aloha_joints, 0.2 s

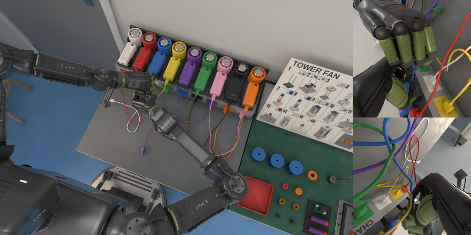R joints 60 45 -74 116 -124 30 94, 507 -21 93, 90 37 -25, -44 81 -39, 0, tips 18 37 106, 19 51 107, 6 45 65, -10 42 58, -22 41 52. L joints 108 23 -126 101 24 -16 30, 561 -19 94, 72 -7 -69, 7 100 -2, 0, tips 18 -37 106, 20 -52 108, 6 -44 64, -10 -41 57, -22 -41 52. Torso joints 344. Base. Camera 174 -274 951, 30 10 -95, 34 -94 1
[1.891, 0.400, -2.206, 1.764, 0.422, -0.274, 0.516, 0.00, 0.018, -0.037, 0.106, 0.020, -0.052, 0.108, 0.006, -0.044, 0.064, -0.010, -0.041, 0.057, -0.022, -0.041, 0.052, 1.047, 0.793, -1.296, 2.027, -2.169, 0.525, 1.639, 0.00, 0.018, 0.037, 0.106, 0.019, 0.051, 0.107, 0.006, 0.045, 0.065, -0.010, 0.042, 0.058, -0.022, 0.041, 0.052, 0.344, 0.000, 0.000, 0.000]

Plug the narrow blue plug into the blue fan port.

[1.891, 0.400, -2.206, 1.764, 0.422, -0.274, 0.516, 0.01, 0.018, -0.042, 0.104, 0.020, -0.047, 0.105, 0.006, -0.045, 0.064, -0.010, -0.042, 0.056, -0.022, -0.042, 0.051, 1.048, 0.792, -1.296, 2.026, -2.167, 0.525, 1.638, 0.03, 0.018, 0.033, 0.107, 0.018, 0.061, 0.108, 0.006, 0.044, 0.073, -0.010, 0.041, 0.063, -0.022, 0.039, 0.057, 0.344, 0.000, 0.000, 0.000]
